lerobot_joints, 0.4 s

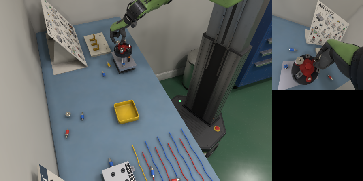R joints -12 34 120 -88 69, 393 -371 149, 2 1 -100, 57 -82 0, 10, tips 15 29 124, 16 64 125, 6 45 69, -10 42 62. Torso joints 891. Base. Camera 1021 448 927, -45 -48 -76, -73 68 1
{"j1.pos": -11.9, "j2.pos": 34.5, "j3.pos": 119.8, "j4.pos": -88.5, "j5.pos": 68.6, "grip.pos": 11, "thumb_x.pos": 14.9, "thumb_y.pos": 29.1, "thumb_z.pos": 124.5, "index_x.pos": 15.6, "index_y.pos": 64.1, "index_z.pos": 125.1, "middle_x.pos": 6.4, "middle_y.pos": 44.6, "middle_z.pos": 69.5, "ring_x.pos": -10.3, "ring_y.pos": 41.9, "ring_z.pos": 61.8, "t1.pos": 890.8, "forward.pos": 0.0, "left.pos": 0.0, "turn_left.pos": 0.0}

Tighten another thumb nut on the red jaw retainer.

{"j1.pos": -11.8, "j2.pos": 34.4, "j3.pos": 119.9, "j4.pos": -88.6, "j5.pos": 68.6, "grip.pos": 16, "thumb_x.pos": 5.7, "thumb_y.pos": 27.0, "thumb_z.pos": 124.5, "index_x.pos": 24.2, "index_y.pos": 67.0, "index_z.pos": 125.1, "middle_x.pos": 6.3, "middle_y.pos": 44.6, "middle_z.pos": 68.6, "ring_x.pos": -10.3, "ring_y.pos": 41.9, "ring_z.pos": 61.9, "t1.pos": 890.8, "forward.pos": 0.0, "left.pos": 0.0, "turn_left.pos": 0.0}
